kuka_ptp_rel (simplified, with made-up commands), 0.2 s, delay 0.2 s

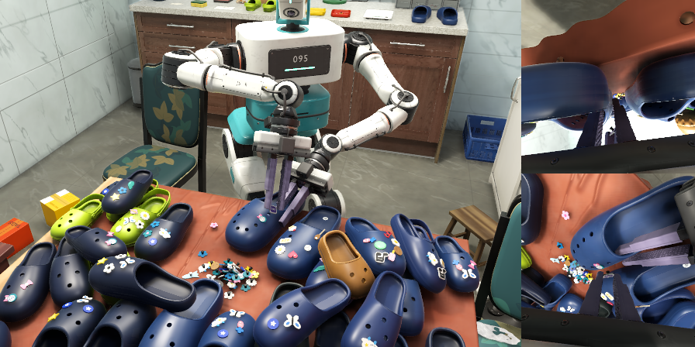R joints 106 32 -103 87 74 -83 58, 621 -232 100, 42 -26 -87, 10 97 -24, 19. L joints 72 6 -91 78 -160 25 -122, 599 -213 38, 58 -73 -36, 78 62 0, 18. Torso joints 96. Camera 1475 -512 732, -82 24 -52, 28 96 0

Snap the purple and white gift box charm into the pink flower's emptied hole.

R: GRIP(16.8)
